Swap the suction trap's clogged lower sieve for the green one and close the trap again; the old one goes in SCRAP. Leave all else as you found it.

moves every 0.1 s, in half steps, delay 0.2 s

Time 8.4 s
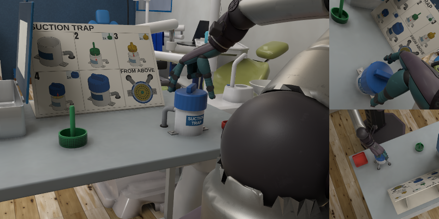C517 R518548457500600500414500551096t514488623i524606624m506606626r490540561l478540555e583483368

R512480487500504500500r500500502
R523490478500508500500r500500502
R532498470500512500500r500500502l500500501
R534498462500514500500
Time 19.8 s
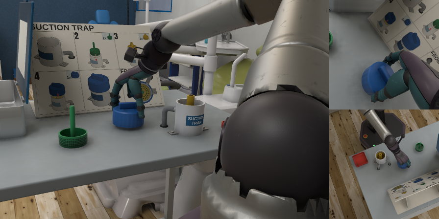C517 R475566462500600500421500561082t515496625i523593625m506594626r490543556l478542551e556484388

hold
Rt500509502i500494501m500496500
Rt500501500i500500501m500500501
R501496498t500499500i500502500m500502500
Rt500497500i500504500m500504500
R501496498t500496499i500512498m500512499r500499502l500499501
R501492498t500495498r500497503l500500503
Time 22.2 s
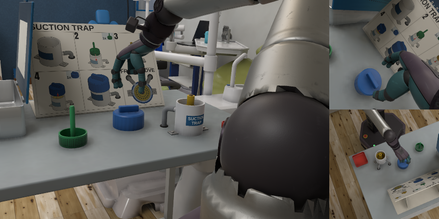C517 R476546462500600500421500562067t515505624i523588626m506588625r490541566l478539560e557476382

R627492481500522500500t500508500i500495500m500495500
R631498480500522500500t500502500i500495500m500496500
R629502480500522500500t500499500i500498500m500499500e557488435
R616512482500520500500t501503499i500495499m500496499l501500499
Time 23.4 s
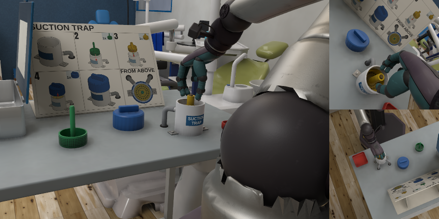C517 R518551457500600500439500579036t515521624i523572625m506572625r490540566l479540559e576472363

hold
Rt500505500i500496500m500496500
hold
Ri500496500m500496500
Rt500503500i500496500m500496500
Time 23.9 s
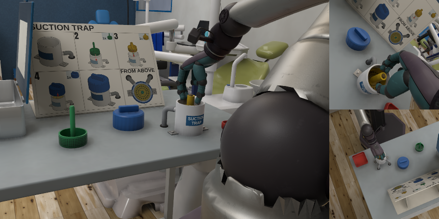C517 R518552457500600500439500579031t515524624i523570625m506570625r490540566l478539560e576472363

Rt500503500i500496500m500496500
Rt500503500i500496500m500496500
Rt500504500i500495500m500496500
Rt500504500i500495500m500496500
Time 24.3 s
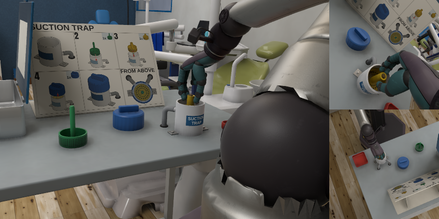C517 R518552457500600500439500579022t515528624i523565625m506565625r490540566l478539560e576472363

Rt500504500i500495500m500496500
Rt500499500i500497500m500496500
Ri500500499m500496501
Ri500501500m500496501
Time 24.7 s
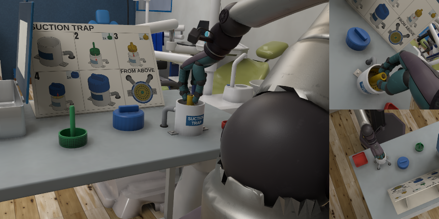C517 R518552457500600500439500579015t515531624i524561626m506561625r490540566l478539560e576472363

Ri500501500m500495500
Rt500502500m500499499
R499496498t500505499i500498499m500498498r500500498l500501498
R501480498r500500497
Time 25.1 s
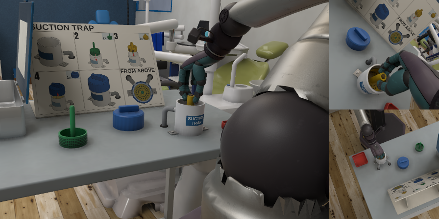C517 R518552457500600500439500579015t515529624i524561626m506557626r490540566l478539560e576472363

R501460498t500505499i500497499m500497499r500500497l501500497
R501440498r500500497l501500498
R499428498l500501498e497484480
R501422498r500501498
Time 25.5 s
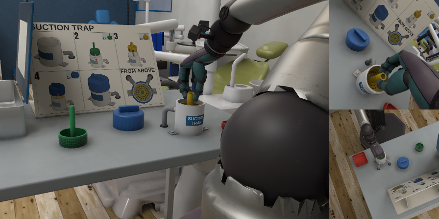C517 R518549457500600500439500579013t515530624i524560625m506557625r490540564l478539557e576471362

R497422495
R487428486500498500500
R471440473500494500500
R445460453500488500500
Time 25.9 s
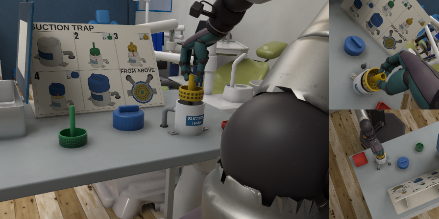C517 R518535457500600500439500579013t515530624i524560625m506557625r490541561l478540555e574467358

R426482434500482500500
R411494422500478500500e490482478
R408500417500478500500e491484481
R410512417500478500500
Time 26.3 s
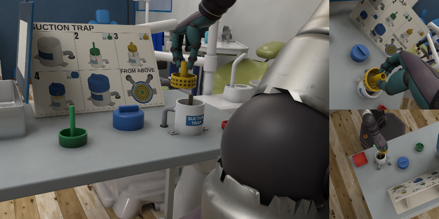C517 R510528450500600500434500576013t515530624i524560625m506557625r490541561l478540555e572463354

R418528426500478500500
R441562447
R467594471
R489614488499498502500
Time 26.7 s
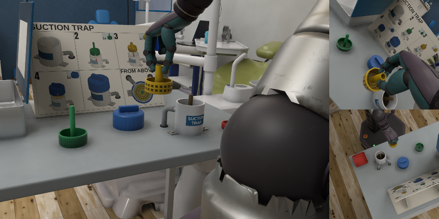C517 R493531435500600501424500565013t515530624i524560625m506557625r490541561l478540555e569460352

R497616495
R501600498t500505499i499498500r500500499l501500499
R501580498t500506499
R501556498
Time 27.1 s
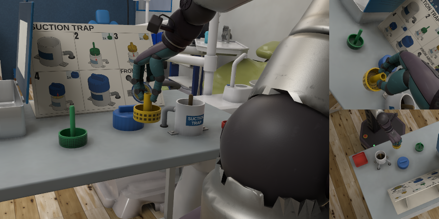C517 R490551433500600500423500563013t515530624i524560625m506557625r490541561l478540555e568464360

R501540496i499497499r499501499l500500499
R501522498m500497499
hold
hold
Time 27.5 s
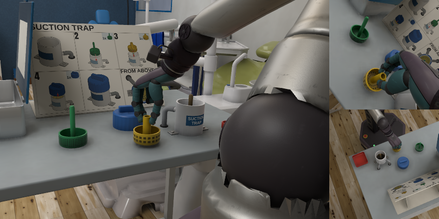C517 R490561432500600500423500563012t515531625i523560625m506557626r490541560l479541554e567465363

hold
Rt500504499i500498499m500498499
R501496498t500502500i500499500m500499500
Rt500499500i500501500m500501500
Rt500497500i500503500m500503500
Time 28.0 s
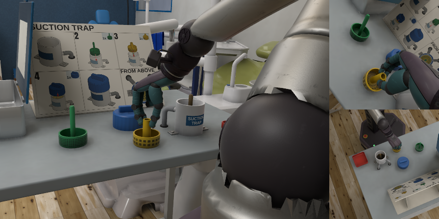C517 R490562433500600500423500563013t515530625i523560625m506557626r490542559l478540554e567465363

R501496498t500495500i500505500m500505500
R501492498t500491499i500509500m500513499r500500502l500500502
R501476498t500495499r500500503
R501454498t500498500m500507500r500501503e509494482
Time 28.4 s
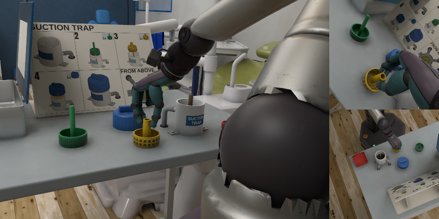C517 R490561432500600500423500563021t515526625i523564625m506561626r490542560l478540554e567465363

R501426498m500502500r500500502l500500502e511488470
R504408501r500500502e511486464
R517406513500504500500l500500502e511486464
R535418529500508500500r500500502e512494472
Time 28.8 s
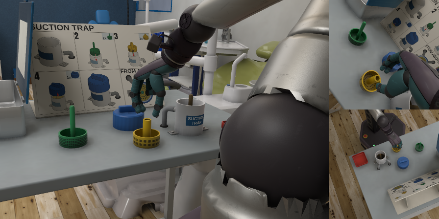C517 R490550433500600500423500563032t515523625i523570625m506571625r490542563l478540557e569463358

R562446552500516500500r500499501e518504489
R584474570498520499500r500499501e520516504
R595494580498522499500l501499501
R599502583500522500500r500499501
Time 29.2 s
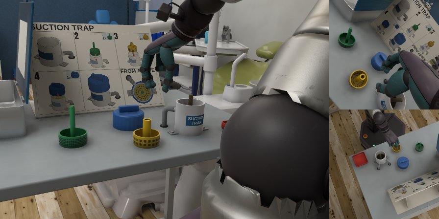C517 R499539441500600500428500569032t515523625i523570625m506571625r490541565l478540558e572463355

R589512574500522500500
R574526561500518500500l501499501
R545540538
R520548516
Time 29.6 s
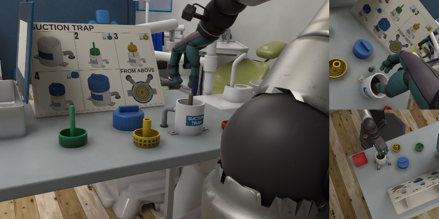C517 R515541454499600499437500578032t515523625i523570625m506571625r490540566l479539559e575468359

R504548501502502499500
R499542498
R499528498
hold
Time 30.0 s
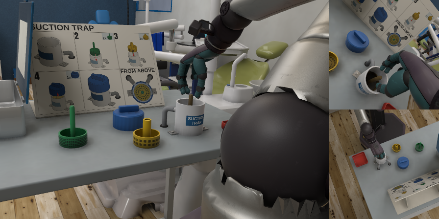C517 R518550457500600500439500579032t515523625i523570625m506571625r490540566l479539560e575470362

hold
hold
Rt500506500i500495500m500495500
hold
Rt500506500i500495500m500495500
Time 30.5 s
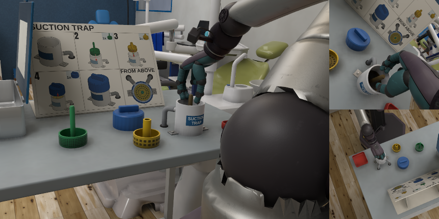C517 R518552457500600500439500579030t515524625i523569625m506570625r490540566l479539560e575471362

Rt500505500i500495500m500495500
Rt500505500i500495500m500495500
Rt500505500i500495500m500495500
Rt500505500i500495500m500495500
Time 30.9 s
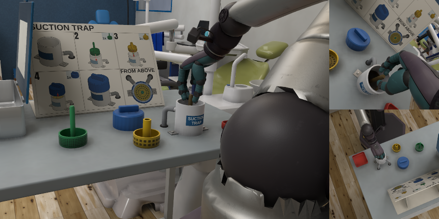C517 R518551457500600500439500579017t515531625i523563625m506563625r490540566l479539560e575471362

Rt500505500i500495500m500495500
Rt500505500i500495500m500495500
Rt500501500i500494500m500495500
Rt500503499i500498499m500499499
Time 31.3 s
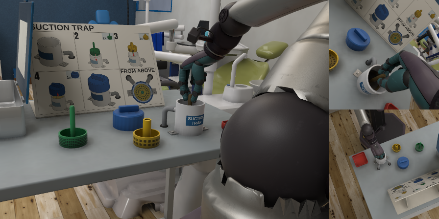C517 R518551457500600500439500579006t515536625i524557626m506557626r490540566l479539560e575471362

Rt501508497i499498498m500498498r500500499l500501499
R501496498t501510497r500500497l500500497
R501478498i499497499
R501458498t500507498i499496499m499497499r500500497l501500497e503494490
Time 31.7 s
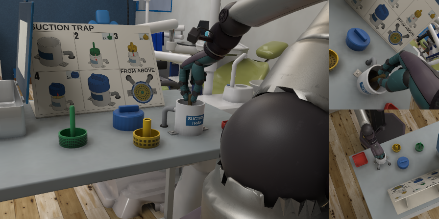C517 R518551457500600500439500579004t515537624i524557625m507556625r490540565l479539558e575471362

R499436498i499495499r500500497
R501422498
R501414498r500501498l500501498
R503414497
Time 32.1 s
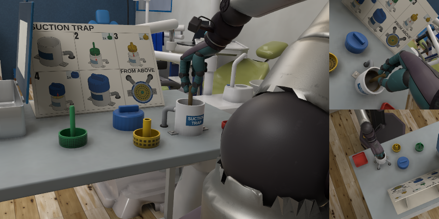C517 R518542457500600500439500579004t515537624i524556626m506556625r490540561l479539555e575469360

R515420498500502500500
R536432498500506500500r500501498
R570456502498514499500
R601478503498520499500e524502469
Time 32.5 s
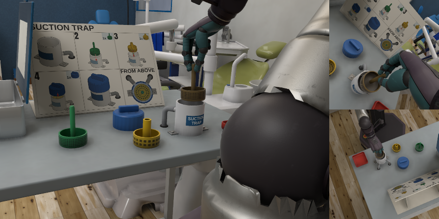C517 R519530457500600501440500580004t515537624i524556626m506556625r490541560l479540554e574466357

R622496505500524500500
R626506504500526500500
R618522503500526500500
R603542503500524500500
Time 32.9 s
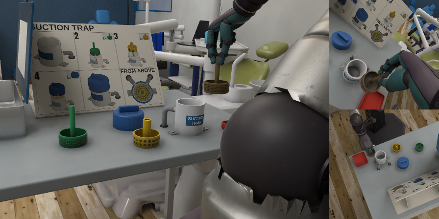C517 R537526458500600500450500587004t515537624i524556626m506556625r490541559l479540554e577465352

R579566502500516500500
R552580501
R527576500
R511562499
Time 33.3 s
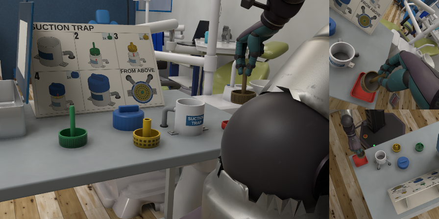C517 R555536459499600500462500592004t515537624i524556626m506556625r490541559l479540554e583469349

R502536499
hold
hold
hold
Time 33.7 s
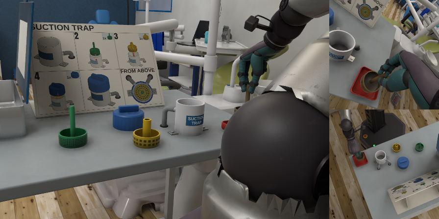C517 R557544459500600500462500592004t515537624i524556626m506556625r490541559l479540554e584471350

R496510501
R493524502e507512510
R493534502
R496534501
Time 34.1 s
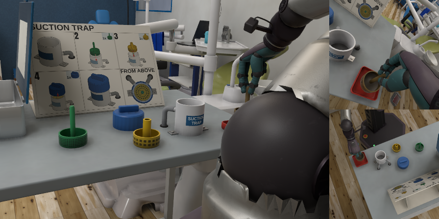C517 R556546459500600500462500592004t515537624i524556626m506556625r490541559l479540554e585472351

R498532499
R499528498t501506498i499495498
R499518498
R499508498
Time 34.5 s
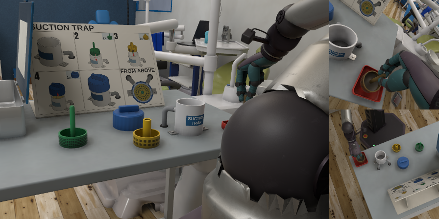C517 R556552460500600500462500592004t515537624i524556626m506556625r490541559l479540554e586474353

hold
hold
hold
Rt501503499i500498499m500499499
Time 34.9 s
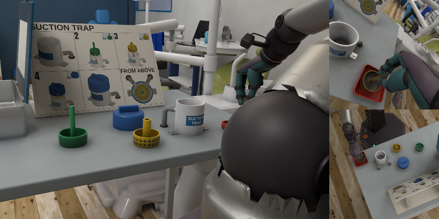C517 R556553459500600500462500592004t515537624i524555625m506556625r490541559l479540554e586474353

Rt500500501i500499500m500499500
Rt500498500i500502500m500502500
R498496499t500496500i500504500m500505500
Rt500490499i500511500m500511500r500500502l500500501
R499490498t500490500i500513500m500512500r500499504l500500502
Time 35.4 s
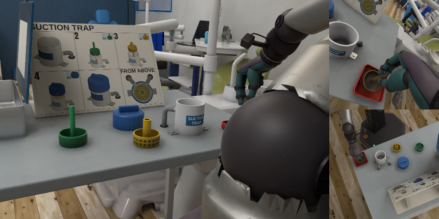C517 R556553459500600500462500592008t514534625i524557625m506558625r490541559l479540554e586474353

R499476498i500509500m500508500r500499505
R497458497i500503500r500499504l500500502
R485440494m501500500
R466434488500496500500r500500502l500500502
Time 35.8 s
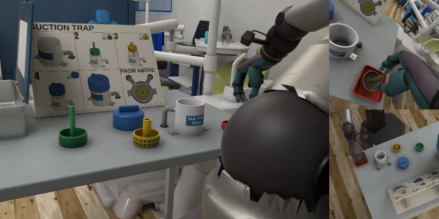C517 R556550459500600500462500592029t514525625i524569625m506569625r490540564l478540556e585473352

R433448480500488500500
R406472472500482500500l500500502e480482496
R385490466500478500500e480484503
R379498464500478500500
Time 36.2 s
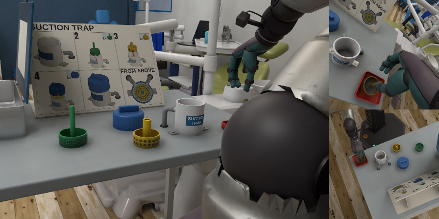C517 R546541457500600500457500590029t514524625i524569625m507569625r490540566l478540558e581468350

R377498464500478500500l501499501
R377498464500478500500
R377498464500478500500
R378500462500478500500
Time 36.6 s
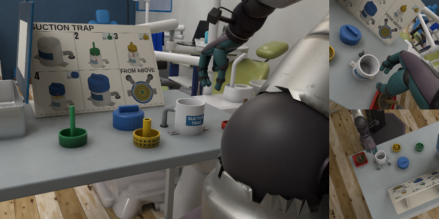C517 R527541451500600500446500584029t514524625i524569625m507569625r490540566l479539559e578466351

R378500462500478500500e468490524
R380498463499478502500
R379498464499480502500
R379498464500480500500
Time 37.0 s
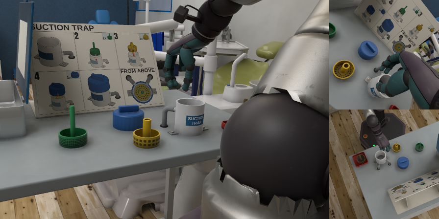C517 R503541444500600500434500575029t514524625i524569625m507569625r490540566l479539560e570462355

R380500463500478500500
R380498463502478501500
R380498463501478502500
R379498464502478501500e448504541
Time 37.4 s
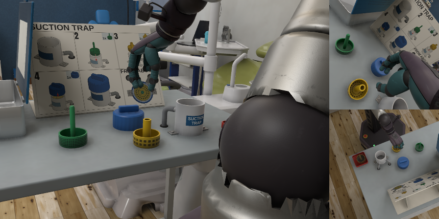C517 R482541438500600500425500566029t514524625i524569625m507569625r490540566l479539560e562461361

R379498464500480500500e447508545
R382500463500480500500e443510546
R389504465499480502500e443512544
R403510469499480502500
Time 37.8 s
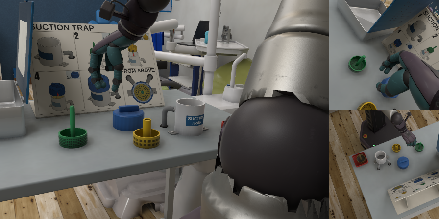C517 R460541432500600500417500556029t514524625i524569625m507569625r490540566l479539560e552462369

R431522478
R462532487
R485526494502498501500
hold
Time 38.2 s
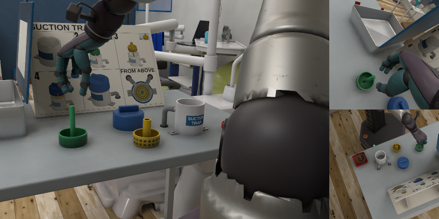C517 R446544428500600500412500548029t514524625i524569625m507569625r490540566l479539560e544464375

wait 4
R502500499
hold
hold
R505514497
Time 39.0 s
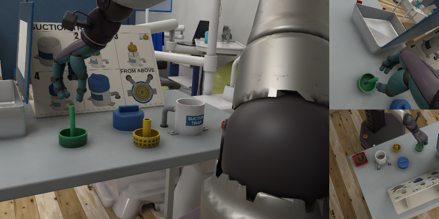C517 R446546428500600500412500548029t514524625i524569625m507569625r490540566l479539560e543464375

R506532495
R504544495
R501542498
R501528498
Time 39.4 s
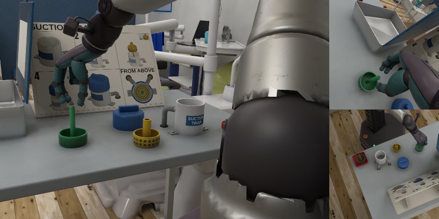C517 R446551428500600500412500548029t514524625i524569625m507569625r490540566l479539560e543465376

hold
hold
hold
Rt501507500i500495500m500495500
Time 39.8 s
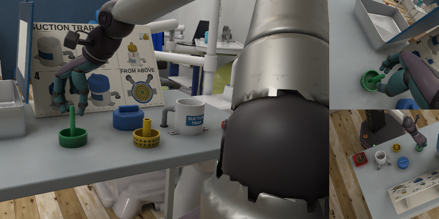C517 R446555427500600500412500548029t514524625i524569625m507569625r490540566l479539560e542466377

hold
Rt500506500i500495500m500495500
Rt500506500i500495500m500495500
Rt500505500i500495500m500495500
Rt500505500i500494500m500495500
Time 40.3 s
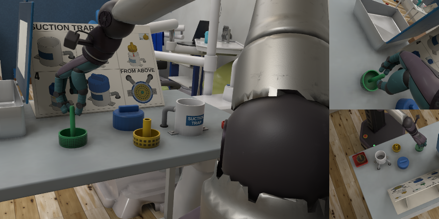C517 R446555428500600500412500548018t515531625i524564625m507564625r490540566l479539560e542466377

Rt500506500i500494500m500495500
Rt500506500i500494500m500495500
Rt500501499i499499499m500495500
Rt500506498i499496499m499498499
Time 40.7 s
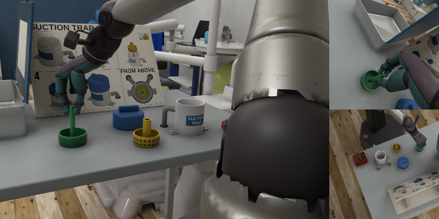C517 R446554428500600500412500548006t515536625i524557626m507557625r490540566l479539560e542466377

Rt501510497i499495498m499498498r500500498l500500498
Rt501509498i499496499r500500497
R501496498t501507498l500500497
R501480498r500500497
